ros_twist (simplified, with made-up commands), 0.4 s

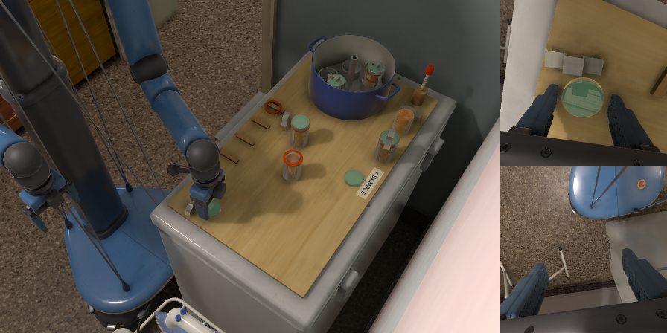R 174 -215 953, 0 0 -100, 0 100 0, 94. L 439 54 883, 0 0 -100, -17 99 0, 64. Base. Camera 922 -406 2000, -34 46 -82, 81 59 -1

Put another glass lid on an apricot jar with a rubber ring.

right_twist: {linear: {x: 0.000, y: 0.000, z: 0.000}, angular: {x: 0.00, y: 0.00, z: 0.00}}
right_gripper: {position: 0.094}
left_twist: {linear: {x: 0.000, y: 0.000, z: -0.018}, angular: {x: 0.00, y: 0.00, z: 0.00}}
left_gripper: {position: 0.024}
cmd_vel: {linear: {x: 0.000, y: 0.000}, angular: {z: 0.000}}
